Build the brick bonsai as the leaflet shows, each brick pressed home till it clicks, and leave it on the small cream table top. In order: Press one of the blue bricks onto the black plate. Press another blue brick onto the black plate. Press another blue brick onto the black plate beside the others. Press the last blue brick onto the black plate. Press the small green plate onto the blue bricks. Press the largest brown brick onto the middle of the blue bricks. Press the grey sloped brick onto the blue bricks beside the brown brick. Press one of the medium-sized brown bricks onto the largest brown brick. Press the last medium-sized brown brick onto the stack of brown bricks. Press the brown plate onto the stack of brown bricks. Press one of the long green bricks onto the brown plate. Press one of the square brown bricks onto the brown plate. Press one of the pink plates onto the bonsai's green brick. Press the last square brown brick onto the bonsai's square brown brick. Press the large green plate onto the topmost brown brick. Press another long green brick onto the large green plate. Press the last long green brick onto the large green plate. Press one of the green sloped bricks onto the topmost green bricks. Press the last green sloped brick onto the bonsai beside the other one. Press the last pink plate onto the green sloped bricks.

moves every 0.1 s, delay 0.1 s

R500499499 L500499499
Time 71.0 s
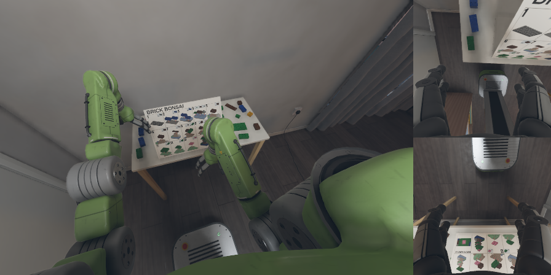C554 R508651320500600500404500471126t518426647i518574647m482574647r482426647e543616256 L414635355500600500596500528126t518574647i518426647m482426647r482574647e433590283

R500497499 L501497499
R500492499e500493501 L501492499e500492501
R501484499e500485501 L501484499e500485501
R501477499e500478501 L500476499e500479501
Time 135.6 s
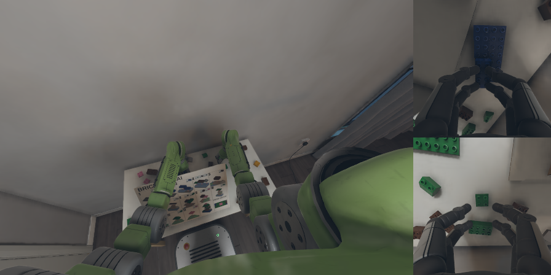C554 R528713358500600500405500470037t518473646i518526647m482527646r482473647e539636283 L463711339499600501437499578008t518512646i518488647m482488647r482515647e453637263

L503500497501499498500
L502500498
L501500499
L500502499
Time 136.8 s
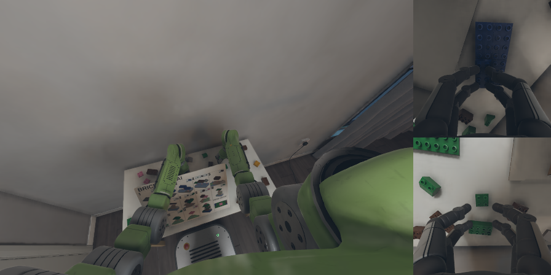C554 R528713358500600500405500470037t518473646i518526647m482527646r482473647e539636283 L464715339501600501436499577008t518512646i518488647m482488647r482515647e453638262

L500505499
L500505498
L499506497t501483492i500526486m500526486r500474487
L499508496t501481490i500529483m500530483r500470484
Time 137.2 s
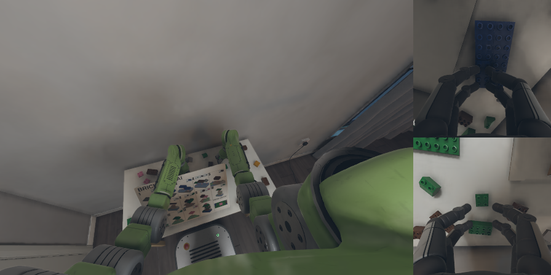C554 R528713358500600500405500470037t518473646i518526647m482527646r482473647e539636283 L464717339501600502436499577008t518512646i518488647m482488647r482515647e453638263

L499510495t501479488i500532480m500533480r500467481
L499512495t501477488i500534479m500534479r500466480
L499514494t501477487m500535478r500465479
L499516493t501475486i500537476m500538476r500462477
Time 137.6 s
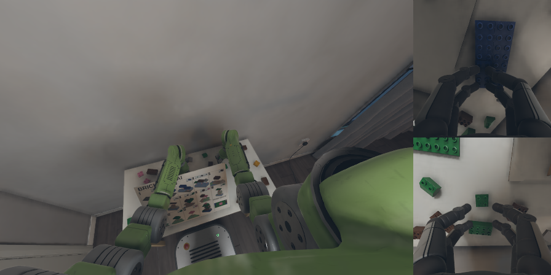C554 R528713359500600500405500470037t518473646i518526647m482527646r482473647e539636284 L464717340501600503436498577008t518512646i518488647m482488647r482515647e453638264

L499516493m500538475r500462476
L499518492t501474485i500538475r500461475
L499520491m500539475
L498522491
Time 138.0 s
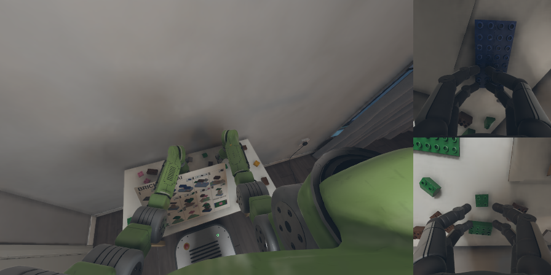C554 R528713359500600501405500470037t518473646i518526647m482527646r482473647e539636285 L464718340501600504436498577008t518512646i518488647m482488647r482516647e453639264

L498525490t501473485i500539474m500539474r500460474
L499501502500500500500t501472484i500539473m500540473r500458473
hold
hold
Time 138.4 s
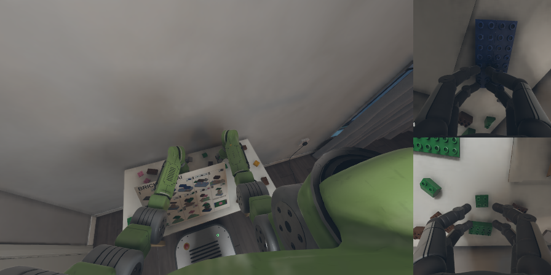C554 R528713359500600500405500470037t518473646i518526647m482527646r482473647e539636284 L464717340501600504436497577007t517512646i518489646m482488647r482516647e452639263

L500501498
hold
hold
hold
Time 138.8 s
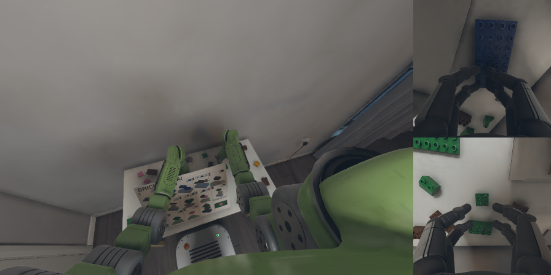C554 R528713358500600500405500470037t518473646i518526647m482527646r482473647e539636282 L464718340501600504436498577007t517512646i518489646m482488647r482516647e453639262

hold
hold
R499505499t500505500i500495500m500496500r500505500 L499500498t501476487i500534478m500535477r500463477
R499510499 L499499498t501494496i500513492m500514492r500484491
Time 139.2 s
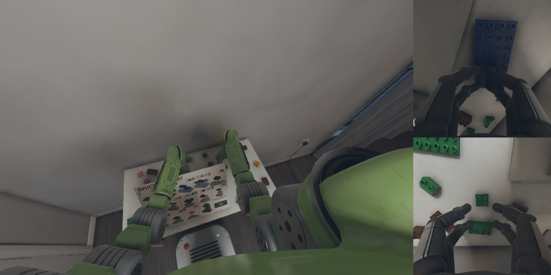C554 R528713358500600500405500470037t518473646i518526647m482527646r482473647e539636283 L464718340501600504436498577007t517512646i518489646m482488647r482516647e453639262

R500514499t500505500i500495500m500496500r500505500 L500496499t501516500i500485499m500486499r500510498
R500515499t500505500i500495500m500496500r500505500 L500493499t501524501i500475501m500475500r500521500
R500513499t500505500i500495500m500496500r500505500 L500489499t501526501i500469501m500472500r500524500
R500510499t500505500i500495500m500496500r500505500 L499485499499500500500t500513501i500481501m500482501r500516501
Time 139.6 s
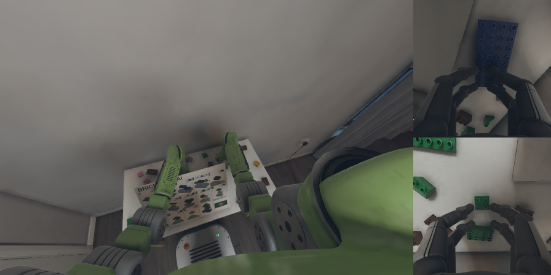C554 R528720358500600500405500470024t518480646i518520647m482522646r482479647e539637284 L464716339501600504436498577038t518529646i518475646m482474646r482527646e453639261

R500507499t500505500i500495500m500496500r500505500 L495478499499502500500i500493500m500494500r500506500
R500504499t500505500i500495500m500496500r500505500 L488473498499505501500
R499501499t500505500i500495500m500496500r500505500 L472475497499511501500t500499500i500501500
Rt500505500i500495500m500496500r500505500 L456480496499517501500i500501500r500499500
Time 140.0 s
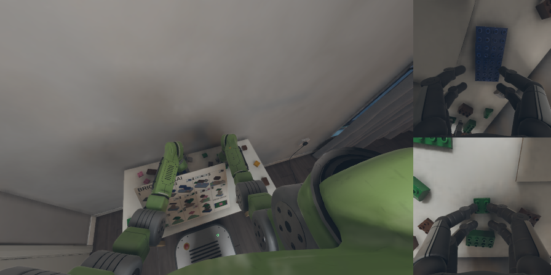C554 R528722358500600500405500470013t518486646i518515647m482518646r482485647e539638285 L460706339501600503441498580058t518537647i518462647m482463646r482537646e451638260

Ri500495500m500496500r500505500 L445490495499521501500
Rm500496501r500503500 L440498496499522501500
Ri500498499m500496500 L439504495498520501500
Ri500496498m500499499r500502499 L439507495498518501500
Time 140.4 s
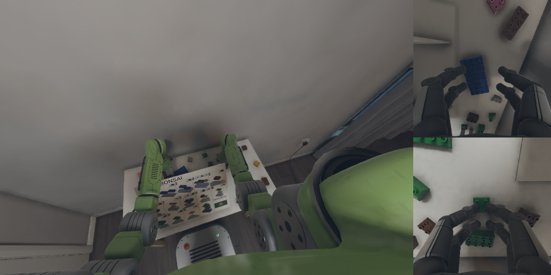C554 R528722358500600500405500470008t518489647i518513648m482513647r482490647e539638285 L437703338501600501467499594057t518537647i518463646m482463646r482537646e444637261

Rt500511495i500483492m500487493r500515493 L439510495499517501500
Rt500519491i500472486m500477488r500525487 L440511495499514501500
Rt500518491i500473486m500480490r500521488 L445510495500510501500
Rt500514493i500478489m500488494r500513493 L453508496500506501500
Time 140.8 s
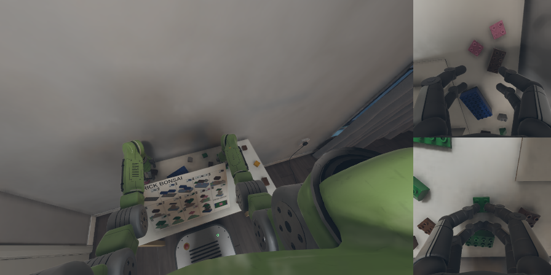C554 R528722358500600500405500470006t518489647i518512647m482507644r482497644e539638284 L411707336501600499489501599057t518537647i518463646m482463646r482537646e435634264

Rt500511495i500483492m500493497r500508496 L463507497500503501500
Rt500506497i500490496m500499500r500501499 L474505498
Rt500506498i500491497r500501500 L486502498
Rm500499500r500501500
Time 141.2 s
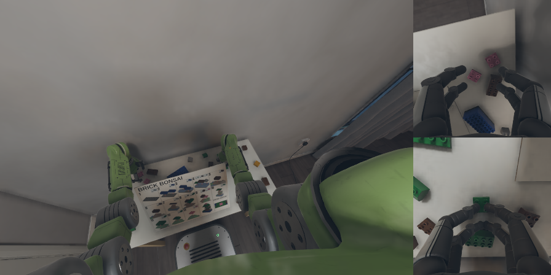C554 R528722358500600500405500470007t518489647i518512647m482508644r482495644e539638284 L397710335500600499493501600057t518537647i518463646m482463646r482537646e429632267

Ri500490496m500498499r500503499
Rt500507497i500489495m500496499r500504498
Rt500505498i500492497m500499500r500501500
Ri500493497m500501500
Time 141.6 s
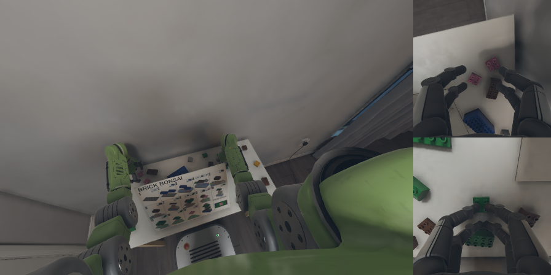C554 R528722358500600500405500470006t518489647i518512647m482509645r482495645e539638285 L396710335500600499493501600057t518537647i518463646m482463646r482537646e429633267

Rm500500499 L501500499
Ri500492497r500502499 L502500500
Ri500491497m500498500
Ri500492497
Rm500499500r500501500
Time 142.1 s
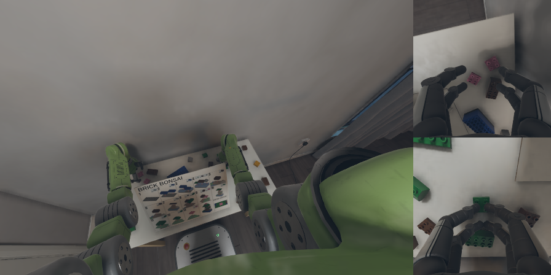C554 R528722358500600500405500470007t518489647i518512647m482509645r482495645e539638285 L397711335500600499493501600057t518537647i518463646m482463646r482537646e429633267

hold
R499496499t500506497i500491496m500498499r500502499
R497489499i500490496m500497499r500503498
R490479500500498500500t500504498i500493497m500501500r500500499
R478470500500495500500r500499500
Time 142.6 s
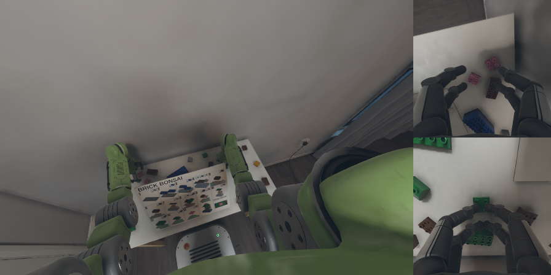C554 R527719358500600500405500469007t518489647i518512647m482509645r482495644e538637283 L397711335500600499493501600057t518537647i518463646m482463646r482537646e429633267

R464467497500492500500t500505498i500492497m500499500r500501500
R452469493500491500500t500508497i500489495m500495498r500505498
R445475489500491501500t500510496i500486494m500492497r500508497
R442481486500492501500i500484493m500491496r500508496
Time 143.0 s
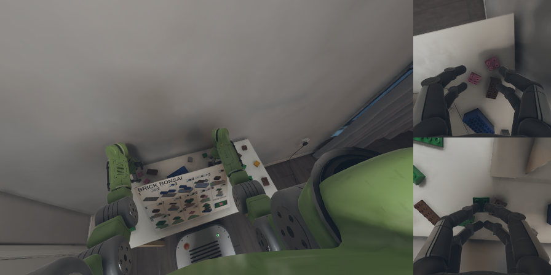C554 R510706356500600501409500459007t518489647i518512647m482509645r482496644e533635283 L397711335500600499493501600057t518537647i518463646m482463646r482537646e429633267

R442487482499492501500t500511495m500491496r500509496
R441491479499492501500i500483492m500491496
R442496478500492501500r500508496
R442500476500493501500i500484493m500492497r500507497
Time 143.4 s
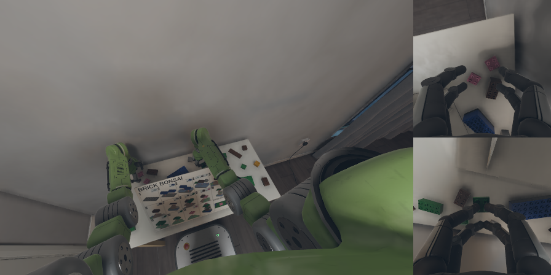C554 R485702349500600500415500448006t518489647i518512647m482508644r482497644e525633283 L397711335500600499493501600057t518537647i518463646m482463646r482537646e430633267

R444505475500493501500
R445510474500493501500t500510496i500485494m500493497r500506497
R450513474500494501500
R457515477500495501500t500509496i500486494m500494497 L501499499
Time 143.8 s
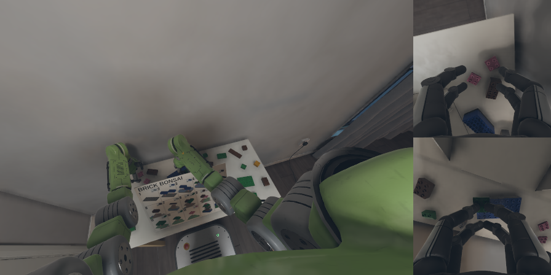C554 R461705338500600500420500440006t518489647i518512647m482508644r482496644e514632284 L397711335500600499493501600057t518537647i518463646m482463646r482537646e430633267

R467515481500497502500i500487494r500505497
R477513486t500508497m500496498r500504498
R486510490500499501500i500488495
R491507493i500487494m500495498
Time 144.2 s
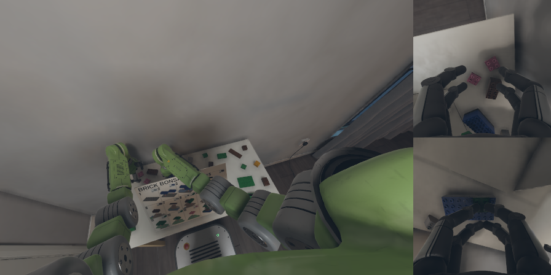C554 R448711331499600501423500437006t518489647i518512647m482508644r482496644e508631284 L397711335500600499493501600057t518537647i518463646m482463646r482537646e430633267

R495505496t500507497i500489495m500497499r500503499
R498504497t500505498i500493497m500500501r500499500
R500502498t500504498m500501500
Rr500499500
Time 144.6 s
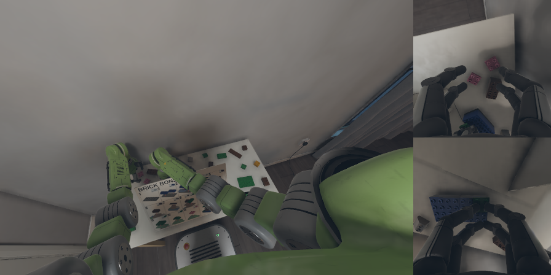C554 R445713330499600500423499436006t518489647i518512647m482509645r482495644e506630284 L397711335500600499493501600057t518537647i518463646m482463646r482537646e430633267

R501499500
R501499500r500501500
Rt500506498i500492497m500498500r500502500
Ri500491496m500497499r500503499
hold
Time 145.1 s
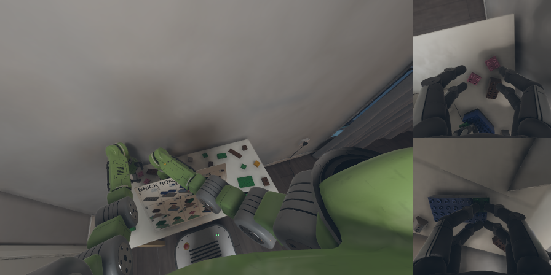C554 R445713330499600500423499436007t518489647i518511647m482509645r482495645e506630284 L397711335500600499493501600057t518537647i518463646m482463646r482537646e430633267

R503499499
Ri500492497m500499500r500501500
Rt500505498
Ri500493497
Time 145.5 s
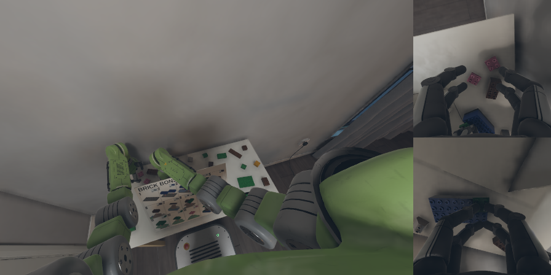C554 R446713330499600500423499436006t518489647i518511647m482509645r482495645e506631284 L397711335500600499493501600057t518537647i518463646m482463646r482537646e430633267

Rr500500499 L501499499
Rt500504498i500494498m500500499
Rr500499500
hold
Rt500505498i500492497m500499500r500502500
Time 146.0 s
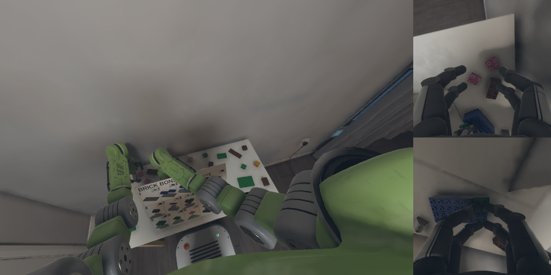C554 R446713330499600500423499436007t518489647i518512647m482510644r482494645e506631284 L397711335500600499493501600057t518537647i518463646m482463646r482537646e430633267

Rt500506498i500490496m500497500r500504499
hold
Rm500497499
Ri500491496m500498499r500502499
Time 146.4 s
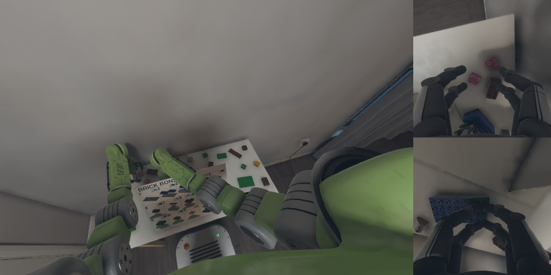C554 R446713330499600500423499436006t518489647i518511647m482509645r482495645e506631284 L397711335500600499493501600057t518537647i518463646m482463646r482537646e430633267

Rt500505498i500492497m500499500r500501500
Ri500493497m500501500r500500499
Rt500504498i500494497r500499500
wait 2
Rt500505498i500492497m500498500r500502500
R501499500500501500500t500506498i500491497m500497499r500503499
R500500503499502500500i500490496
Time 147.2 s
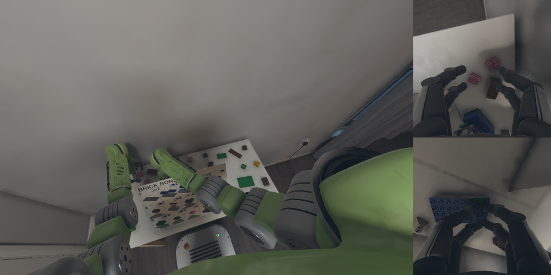C554 R446713330499600500423499436007t518489647i518512647m482509645r482495645e506631284 L397711335500600499493501600057t518537647i518463646m482463646r482537646e430633267

R499500505499503501500m500497499
R498500504499503501500i500491496m500498499
R500502502t500505498i500492497m500499500r500501500
R501503500
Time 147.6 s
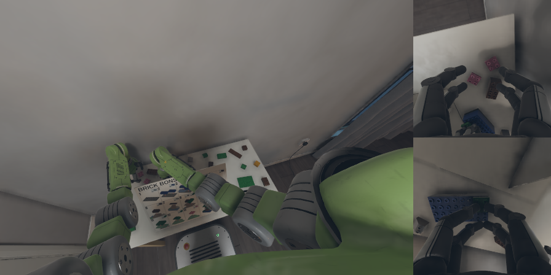C554 R445714331498600499421498439007t518489647i518511647m482509645r482495645e505629286 L397711335500600499493501600057t518537647i518463646m482463646r482537646e430633267

R501504499i500493497r500500499
R501505499m500500499r500500499
R502505499i500494498
R503506498i500492497m500499499r500501500
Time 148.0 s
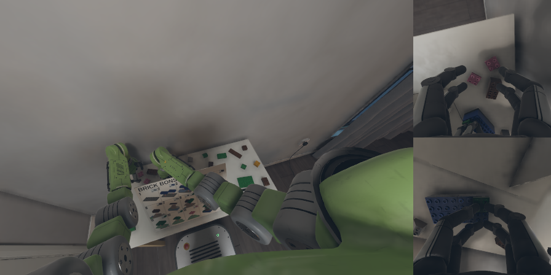C554 R445715332498600499421498439007t519489647i518512647m482509645r482494644e504629287 L397711335500600499493501600057t518537647i518463646m482463646r482537646e430633267

R503508498t500507497i500488495m500495498r500505498
R504509497t500510496i500484494m500491497r500509497
R504509497t500512495i500482492m500490496r500510495
R505511496t500513494i500480491m500488495r500512494
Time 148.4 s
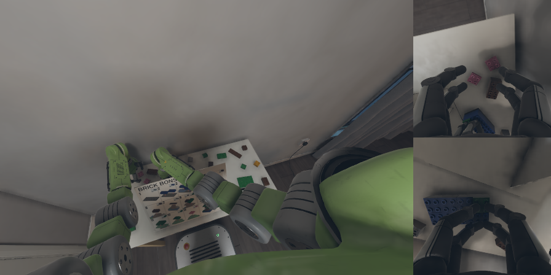C554 R445716332498600499421498439007t519489646i518512647m482508644r482496644e504629287 L397711335500600499493501600057t518537647i518463646m482463646r482537646e430633267

R506513496t500514494
R506516496t500513494
R507518495t500514494i500479490m500488494r500512494
R508520494t500515494i500477490m500486494r500514493
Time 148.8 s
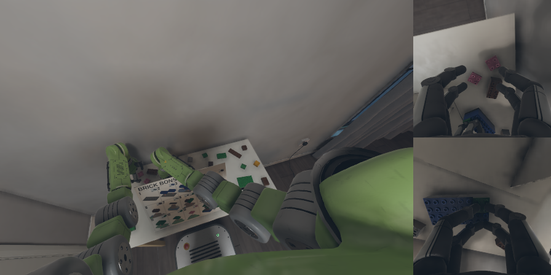C554 R444717333498600499421497439007t519489646i518512646m482508644r482496644e503629289 L397711336500600499493501600057t518537647i518463646m482463646r482537646e429633268

R500500501500500500500t500518491i500473486m500482490r500518489
Rt500519491i500471485m500481489r500519488
Rr500519489
Rm500481490
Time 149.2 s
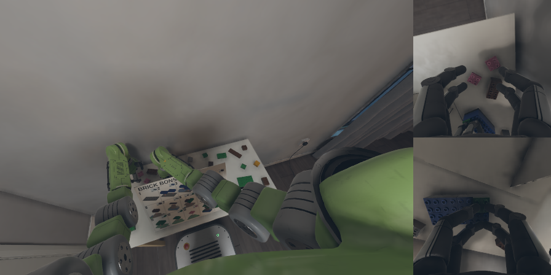C554 R444716332498600498421497439007t519490646i518512647m482507644r482497643e503628287 L397711335500600499493501600057t518537647i518463646m482463646r482537646e430632267

hold
hold
hold
Rt500517492i500473487m500483492r500517491
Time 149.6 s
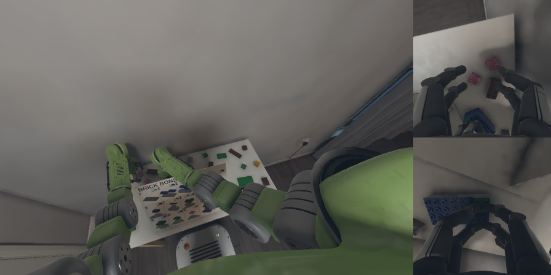C554 R444716332498600499421498439006t519490646i518512647m482507644r482497644e503629287 L397710335500600499493501600057t518537647i518463646m482463646r482537646e430633267

Ri500474487m500484492r500516491
Rt500516493i500475488m500485493r500515492
Ri500477488m500486493r500514492
Rt500515493i500478489m500487493r500513493
Rt500514494i500479490m500488494r500512494
R501500499t500505497i500489494m500497498r500502498
R501499499t500487500i500509499m500515502r500482502 L502499500
R502496499t500478501i500523500m500527503r500469503 L507498503
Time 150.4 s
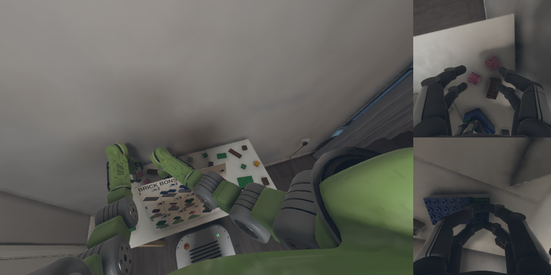C554 R444716332498600499421498439007t519489646i518512647m482508644r482496644e503629287 L397711335500600499493501600057t518537647i518463646m482463646r482537646e430633267

R502493500t500474501i500527501m500527503r500470503 L514496507500502500500
R501489500i500519500 L523494512501505500500
R502486500t500493500i500508500r500491500 L529494515501508500500
R510485503t500499500 L527497514500509500500
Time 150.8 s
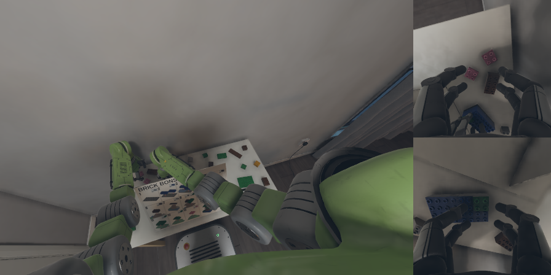C554 R444713332497600499421498439056t519464647i518535647m482534647r482466647e505629286 L404709339500600500498500600057t518537647i518463646m482463646r482537646e433632269

R518485510 L521500512500509500500
R532483518500501499500 L514503508501506500500
R543480525500502499500 L508504504501504500500
R553483528500503499500 L504504501
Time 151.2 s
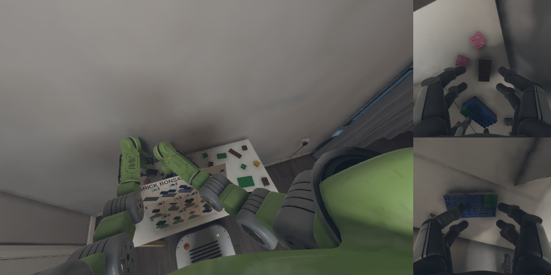C554 R454706338498600499420498440057t519464647i518536647m482536647r482464647e513631286 L411710344500600500509500600057t518537647i518463646m482463646r482537646e435631271

R559488527500504499500 L503503500
R562497524500504499500
R564505522501504499500
R564512518
